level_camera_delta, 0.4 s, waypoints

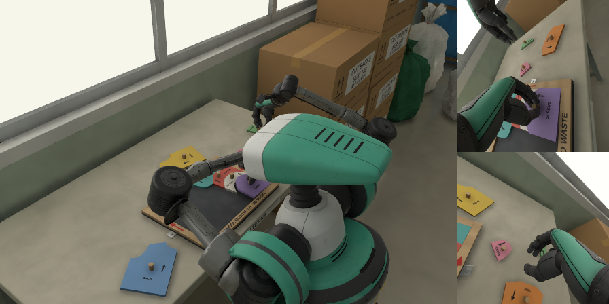R 136 764 1324, 0 100 0, -55 0 83, 23, tips 15 28 125, 23 65 125, 6 66 126, -10 40 66, -22 39 59. L 90 844 1109, -15 99 5, 0 5 -100, 6, tips 15 -36 124, 23 -57 125, 6 -57 126, -10 -43 57, -22 -42 52. Base. Camera 891, 1 55 83, 100 -1 0

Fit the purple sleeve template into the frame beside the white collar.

R500500500500500500501t500500500i500500500m500500500r500500499l501501500 L497508501500500490494t500491497i499502499m500506498r500500500l500500500 B500500500
